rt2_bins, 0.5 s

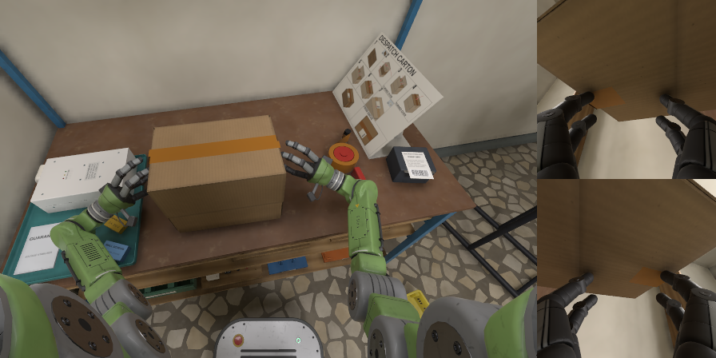R 582 -48 179, 37 89 24, -41 -8 91, 93, tips 18 -53 147, 18 55 146, -18 52 147, -18 -53 147. L 522 332 181, 64 -73 24, 41 6 -91, 91, tips 18 54 146, 18 -53 146, -18 -53 146, -18 53 147. Base. Head 0 55. Camera 105 1 741, 57 0 -82, 0 -100 0

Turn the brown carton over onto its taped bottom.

0 128 129 143 124 156 126 98 128 128 128 128 127 129 128 128 128 128 128 128 129 128 144 124 156 127 75 129 127 128 128 127 129 128 128 128 128 128 128 128 128 128 128 128
